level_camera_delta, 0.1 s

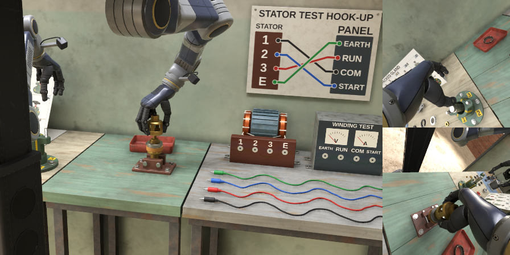R -99 418 1375, 0 100 0, -90 0 -44, 39, tips 15 19 124, 24 73 125, 6 73 126, -10 43 56, -22 42 51. L -423 324 1413, 0 100 0, -19 0 -98, 68, tips 15 -5 124, 24 -88 126, 6 -88 125, -10 -40 66, -22 -39 60. Base. Camera 548, 1 28 96, 100 -3 0

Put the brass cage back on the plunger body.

R500506499500483500485t503534489i498482495m500484495r500499500l500500500 L500500500500500500499t500501500i500499500m500500500r500500500l500500500 B500500500
